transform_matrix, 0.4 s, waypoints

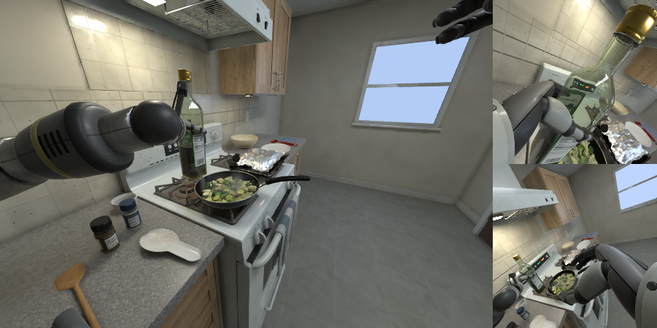R 435 -34 500, 2 90 -43, 100 1 8, 50, tips 13 8 104, 20 70 105, 5 70 105, -8 34 56, -18 33 50. L 572 405 356, 94 0 -34, -1 -100 -3, 59, tips 12 -3 106, 17 -78 107, 3 -72 106, -11 -76 102, -24 -76 91. Head 28 22. Camera 223 44 441, 82 43 -37, 47 -88 0
right matrix: -0.075 0.997 0.020 0.435 0.431 0.014 0.902 -0.034 0.899 0.076 -0.431 0.500; gripper: 0.050; thumb: 0.013 0.008 0.104; index: 0.020 0.070 0.105; middle: 0.005 0.070 0.105; ring: -0.008 0.034 0.056; little: -0.018 0.033 0.050
left matrix: 0.340 -0.014 0.940 0.572 -0.032 -0.999 -0.003 0.405 0.940 -0.029 -0.340 0.356; gripper: 0.059; thumb: 0.012 -0.003 0.106; index: 0.017 -0.078 0.107; middle: 0.003 -0.072 0.106; ring: -0.011 -0.076 0.102; little: -0.024 -0.076 0.091
head: 0.488 0.383

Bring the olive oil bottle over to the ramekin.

right matrix: 0.005 0.995 0.099 0.471 0.372 -0.094 0.924 -0.004 0.928 0.032 -0.370 0.502; gripper: 0.049
left matrix: 0.321 -0.251 0.913 0.585 -0.112 -0.967 -0.227 0.307 0.940 -0.030 -0.339 0.359; gripper: 0.047; thumb: 0.015 -0.036 0.104; index: 0.017 -0.066 0.108; middle: 0.003 -0.057 0.103; ring: -0.011 -0.077 0.102; little: -0.024 -0.074 0.092
